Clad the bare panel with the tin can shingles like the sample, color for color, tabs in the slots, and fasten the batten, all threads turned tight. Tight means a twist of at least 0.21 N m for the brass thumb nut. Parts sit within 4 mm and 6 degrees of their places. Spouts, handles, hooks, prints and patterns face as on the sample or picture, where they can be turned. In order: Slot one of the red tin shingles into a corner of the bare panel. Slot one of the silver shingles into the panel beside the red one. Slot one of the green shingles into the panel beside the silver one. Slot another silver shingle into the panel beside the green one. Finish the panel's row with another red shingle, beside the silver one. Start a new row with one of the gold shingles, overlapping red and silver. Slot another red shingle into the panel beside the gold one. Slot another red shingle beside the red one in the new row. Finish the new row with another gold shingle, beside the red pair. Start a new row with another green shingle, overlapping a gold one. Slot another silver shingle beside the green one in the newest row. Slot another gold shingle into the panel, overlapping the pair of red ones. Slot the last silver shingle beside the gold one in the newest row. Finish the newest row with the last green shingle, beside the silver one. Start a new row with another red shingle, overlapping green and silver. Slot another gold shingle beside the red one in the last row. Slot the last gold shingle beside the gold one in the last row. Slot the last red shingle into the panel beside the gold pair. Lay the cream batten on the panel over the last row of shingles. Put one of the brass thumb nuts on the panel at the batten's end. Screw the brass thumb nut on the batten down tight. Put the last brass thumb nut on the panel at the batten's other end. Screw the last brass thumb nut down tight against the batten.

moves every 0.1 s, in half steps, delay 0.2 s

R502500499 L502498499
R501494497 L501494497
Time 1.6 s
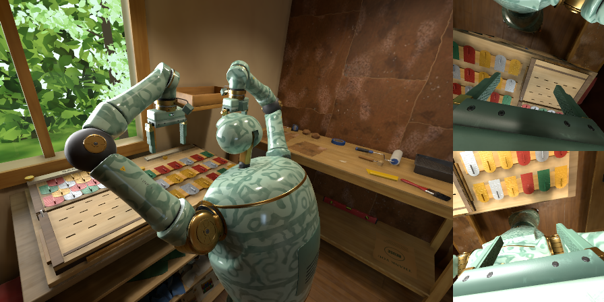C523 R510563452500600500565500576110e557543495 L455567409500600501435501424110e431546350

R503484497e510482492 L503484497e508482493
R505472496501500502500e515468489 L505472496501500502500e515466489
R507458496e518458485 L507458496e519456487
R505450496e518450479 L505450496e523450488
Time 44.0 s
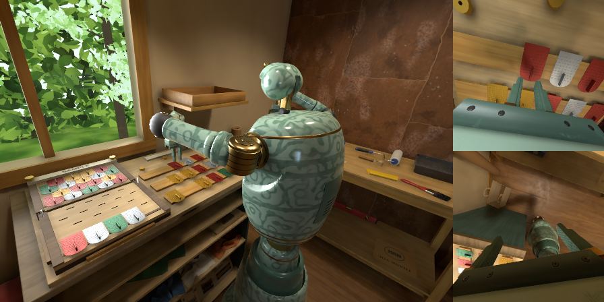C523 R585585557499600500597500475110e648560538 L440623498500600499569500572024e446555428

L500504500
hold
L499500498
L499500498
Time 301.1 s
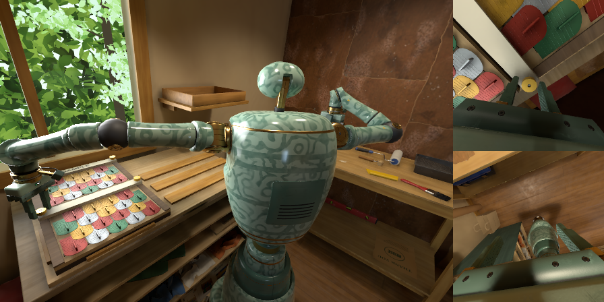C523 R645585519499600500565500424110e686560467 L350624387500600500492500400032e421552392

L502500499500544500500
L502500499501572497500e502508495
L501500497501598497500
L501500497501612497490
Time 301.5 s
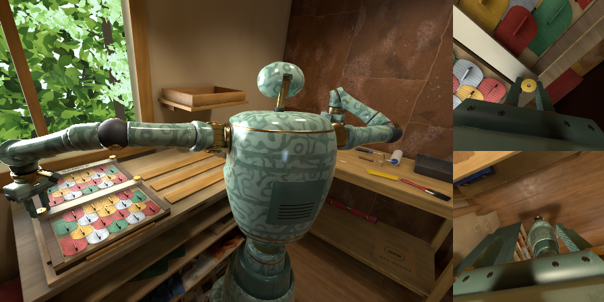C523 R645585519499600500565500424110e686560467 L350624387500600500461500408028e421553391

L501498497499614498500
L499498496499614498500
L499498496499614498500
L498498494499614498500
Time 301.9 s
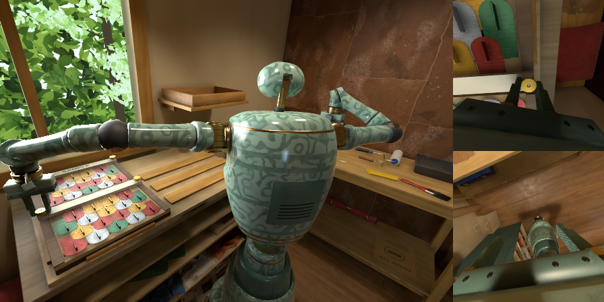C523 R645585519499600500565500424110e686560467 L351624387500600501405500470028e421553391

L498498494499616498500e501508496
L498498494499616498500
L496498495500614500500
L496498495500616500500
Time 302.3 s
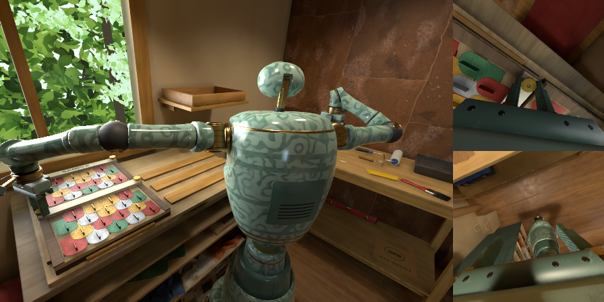C523 R645585519499600500565500424110e686559467 L351624387501600501416500554028e421554390

L494498496500616500500
L494498496500614500500
L494498496500616500500
L497498497500616500500e499504498
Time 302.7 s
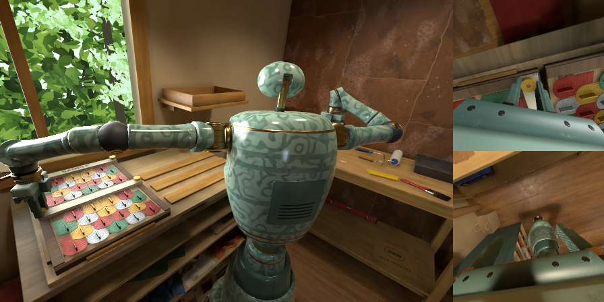C523 R645585519499600500565500424110e686559467 L351624387501600501489499599028e421554390

L497498497500614500500
L497498497500614500500
L497498497499616498500
L497498497501616497500
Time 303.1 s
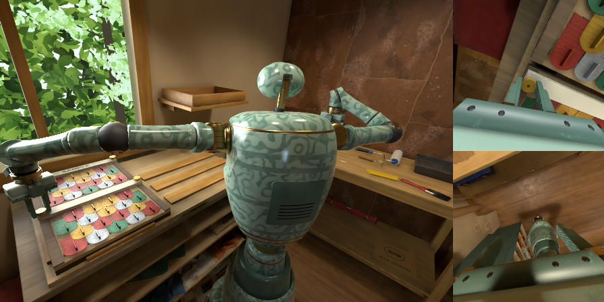C523 R645585519499600500565500424110e686560467 L351624386500600500569500572028e421554390

L497498499501616497500e501508497
L497498499501614497500
L497498499501614497500
L497498499500604500500
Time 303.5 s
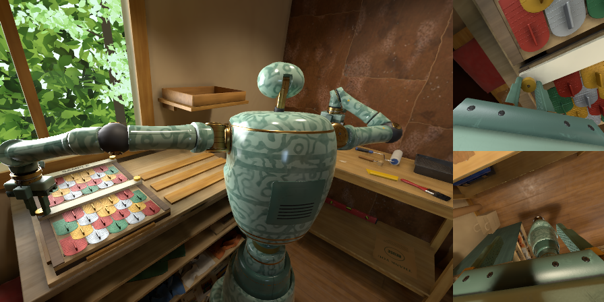C523 R645585519499600500565500424110e686560467 L351624386501600500600499492027e421555390

L499498498500586500500
L499498498499558498500
L499498498499524498500
hold
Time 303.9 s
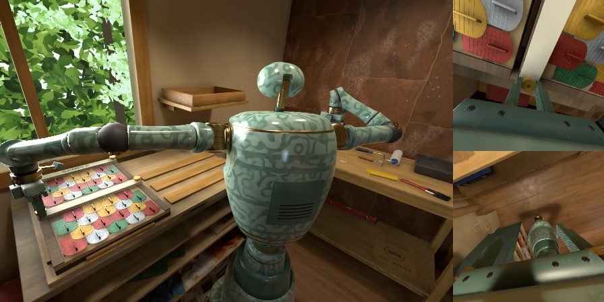C523 R645585519499600500565500424110e686560467 L351624386500600500575500434027e422555390

hold
L499498498498498501513
L499498498498492501500
L499500498500470500500
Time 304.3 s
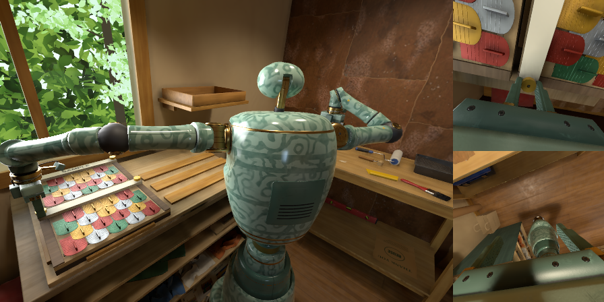C523 R645585519499600500565500424110e686560467 L351624386500600500573500432038e421555390

L500500500501442502500
L501500502501416502500
L500500500501400502500e499506498
L500500500498392501500
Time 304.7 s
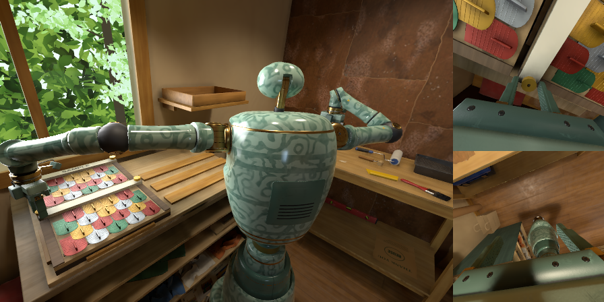C523 R645585519499600500565500424110e686560467 L351624386500600500594500467040e421554390

L500500500498392501500
L500498500499392503500
L502498499499390503500
L502500499501390502500
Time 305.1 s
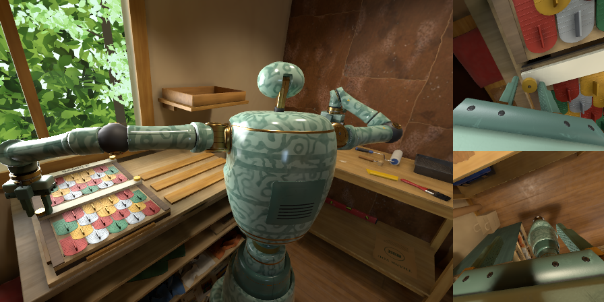C523 R645585519499600500565500424110e686560467 L351624386501600499588500547040e421555391

L500500500501392502500e505502496
L500498500499390503500
L500498500499390503500
L500500500499392503500
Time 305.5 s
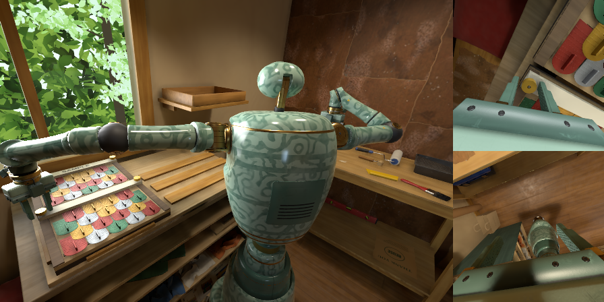C523 R645585519499600500565500424110e686559467 L351624386501600500524500597040e421555390

L500500500499392503500
L500500500501392502500
L500500500501392502500e501504497
L500500500499392503500
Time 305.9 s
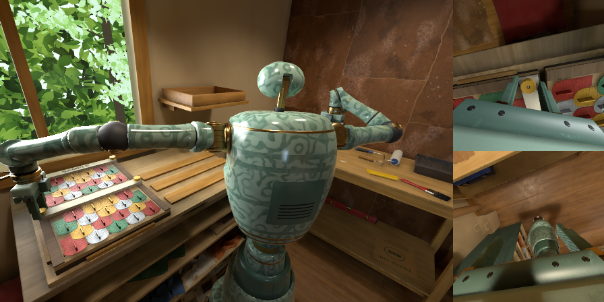C523 R645585519499600500565500424110e686559467 L351624386500600501444500583040e421554391

L500498500499392503500
L500498500501392502500
L500500500501390502500
L500500500501392502500
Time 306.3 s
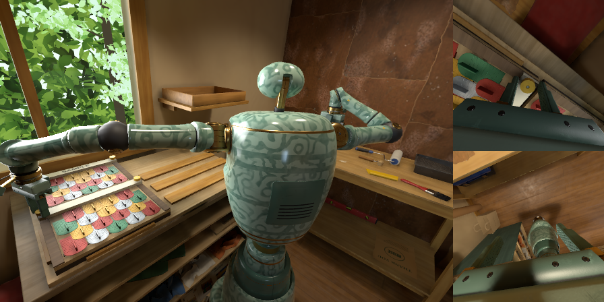C523 R645585519499600500565500424110e686560467 L351624386499600500401499514040e421553391

L500500500501392502500e499502498
L502498499500392500500
L502498499498390501500
L500500500499390503500
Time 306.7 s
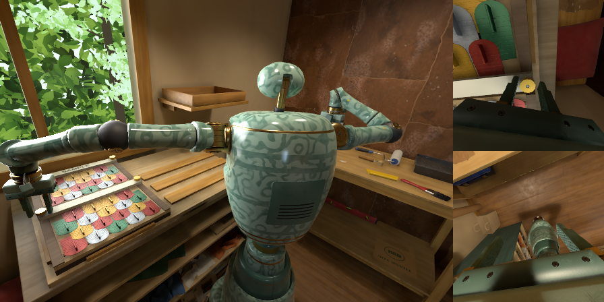C523 R645585519499600500565500424110e686560467 L351624386500600500423500436040e421553391

L500500500501396502500
L500500500501408502500e500500500
L500500500501428502500
L500498500500460500500
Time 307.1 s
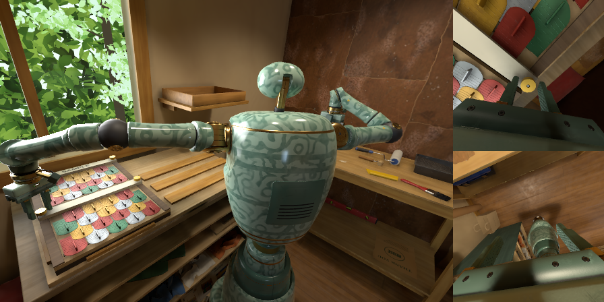C523 R645585519499600500565500424110e686560467 L351624387500600500490500400040e421552392

hold
L500500500500498500500
hold
hold
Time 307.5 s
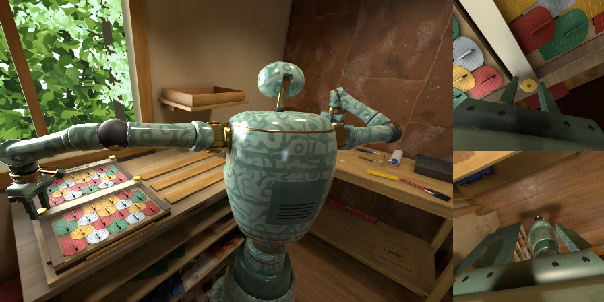C523 R645585519499600500565500424110e686560467 L350624387500600500508500400040e421552392

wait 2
L500500500500502500482
L500500500500508500500
L500500500500530500500
L502500499500558500492
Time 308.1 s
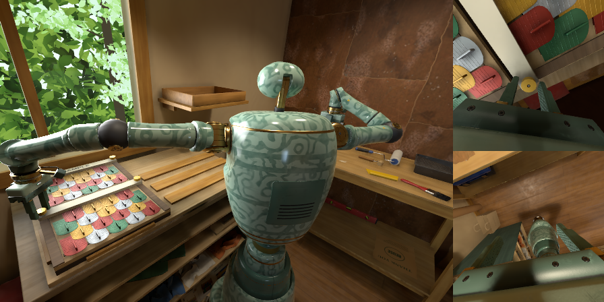C523 R645585519499600500565500424110e686560467 L350624387500600500507500400027e421552392

L502500499499586498500
L500500500501606497500e501508497
L500500500501614497500
L499500498499610498504
